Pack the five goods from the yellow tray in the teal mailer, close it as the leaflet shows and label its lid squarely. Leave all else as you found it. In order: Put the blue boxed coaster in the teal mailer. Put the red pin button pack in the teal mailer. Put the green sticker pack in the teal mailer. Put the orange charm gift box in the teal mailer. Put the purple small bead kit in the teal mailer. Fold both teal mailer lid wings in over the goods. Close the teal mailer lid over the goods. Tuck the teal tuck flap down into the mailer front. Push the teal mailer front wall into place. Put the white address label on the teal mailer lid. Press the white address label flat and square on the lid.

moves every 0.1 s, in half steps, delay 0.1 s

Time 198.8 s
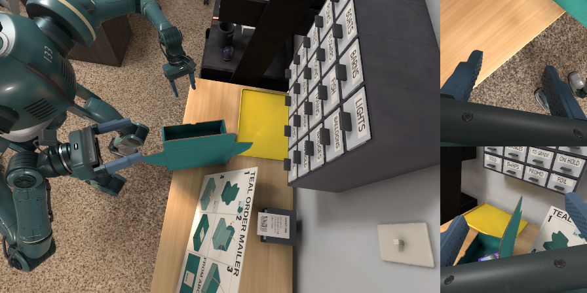C569 R465628299592507539539464415110e393683238 L487703383521591464416498446068e437673466

L547492463499510499500
L570488446496516499500
L582488438496520499500
L587486432496522496500
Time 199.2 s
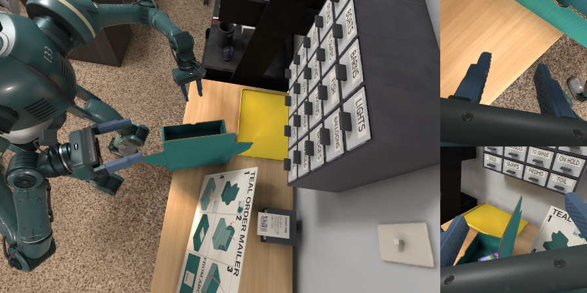C569 R465628299592507539539464415110e393683238 L500701373518590460411498455050e448679452

L590482432494526494500
L590482435494526494500
L589482436494524494500
L573492443496522496500
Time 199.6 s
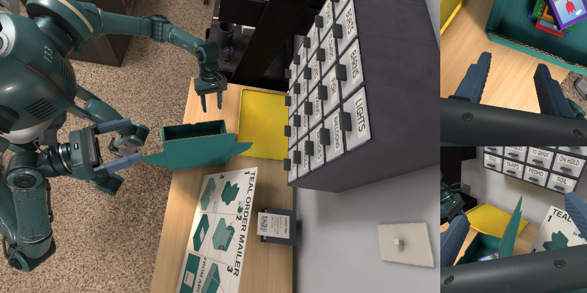C569 R465628299592507539539464415110e393683238 L518698359512588453404499473050e461678433

L553500457496518496500
L529504478
hold
L503500500
